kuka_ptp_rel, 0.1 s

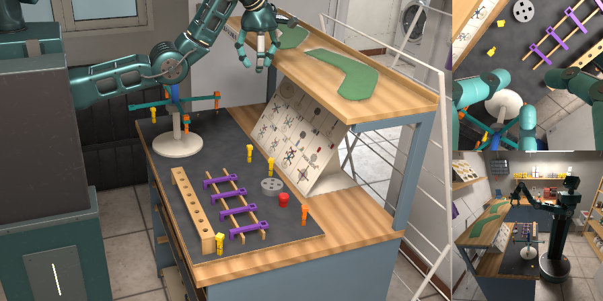R joints 95 93 54 12 -109 169, 55 -577 410, -1 -1 -100, -25 97 -1, 40, tips 0 -28 153, 24 14 152, -24 14 153. Torso joints 607. Base. Camera -1038 -128 834, 82 -27 -51, -31 -95 1

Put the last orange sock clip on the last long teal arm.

SET_base({forward -27.0, left 0.0, turn_left -0.02})
